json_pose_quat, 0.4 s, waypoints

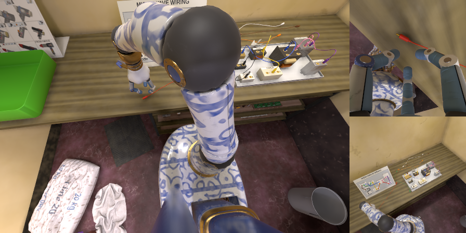R 390 237 933, 1 -4 -100, 44 -89 4, 32, tips 0 -24 147, 21 12 146, -21 12 146. Base. Head -7 66. Camera -1 144 1455, 41 -5 -91, -12 -99 0
{"arm": {"position": [0.390, 0.237, 0.933], "rotation": [0.020, 0.973, 0.228, 0.001], "gripper": 0.032, "thumb": [0.000, -0.024, 0.147], "index": [0.021, 0.012, 0.146], "middle": [-0.021, 0.012, 0.146]}, "base": [0.000, 0.000, 0.000], "head": [-0.120, 1.149]}

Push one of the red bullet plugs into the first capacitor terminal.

{"arm": {"position": [0.391, 0.236, 0.898], "rotation": [0.020, 0.973, 0.229, 0.001], "gripper": 0.028, "index": [0.019, 0.012, 0.147], "middle": [-0.020, 0.011, 0.147]}, "base": [0.000, -0.001, 0.000]}
